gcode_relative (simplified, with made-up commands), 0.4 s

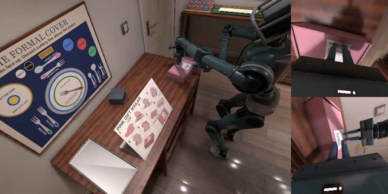R 457 -24 97, 93 25 -28, 29 0 96, 13. L 591 -21 88, 1 0 -100, 0 -100 0, 20. Base. Camera 78 1002 978, 45 -47 -76, -80 -59 -11

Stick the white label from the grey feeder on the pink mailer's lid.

T1 G91 G1 X-9.7 Y0.8 Z-33.9 A-0.2 B6.3 C0.0 S13.1
T2 G91 G1 X-5.1 Y-0.1 Z0.2 A0.0 B0.0 C0.0 S20.2
